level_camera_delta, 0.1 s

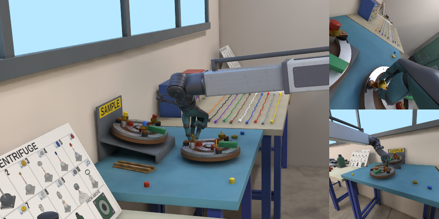R 81 444 1606, -2 100 0, 56 1 83, 16, tips 14 31 122, 24 61 123, 6 61 122, -8 29 64, -17 31 56. Base. Camera 1369, -1 21 98, 100 4 0

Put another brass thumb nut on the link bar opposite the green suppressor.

R500502500500553499485t503517494i498491498m500491497r500500498l501500501 B500500500
